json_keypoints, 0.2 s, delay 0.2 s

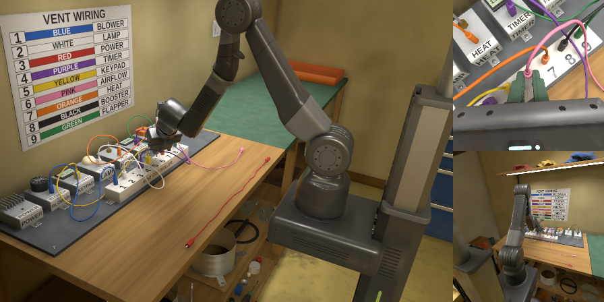R 640 -36 95, 48 -34 -81, -58 -81 0, 12. Base. Camera -54 988 695, 35 -83 -43, -90 -42 7
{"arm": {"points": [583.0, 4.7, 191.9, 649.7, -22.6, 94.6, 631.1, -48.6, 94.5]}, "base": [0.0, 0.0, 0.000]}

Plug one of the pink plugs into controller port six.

{"arm": {"points": [588.8, 4.5, 191.0, 652.1, -27.7, 93.8, 640.6, -44.0, 93.7]}, "base": [0.1, 0.0, 0.000]}
